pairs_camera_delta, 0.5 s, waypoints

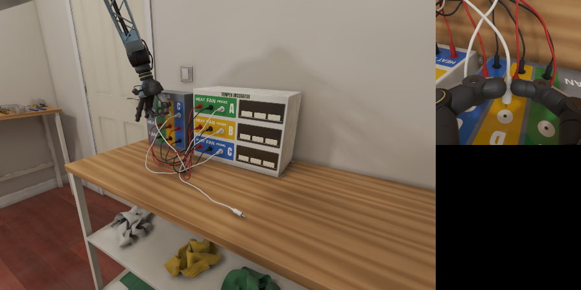R -271 -134 1015, 26 92 30, -84 7 53, 4, tips 0 -15 156, 30 126 155, 0 12 158, -30 125 157. Camera 1222, 3 -94 -33

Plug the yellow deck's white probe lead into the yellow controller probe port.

position x=+6 y=-3 z=+10 rotation rx=+0.2 ry=-0.5 rz=-0.2 grip=-4 thumb thumb_x=+0 thumb_y=+18 thumb_z=-12 index index_x=+0 index_y=+0 index_z=+0 middle middle_x=+0 middle_y=-30 middle_z=-22 ring ring_x=+0 ring_y=+2 ring_z=-1
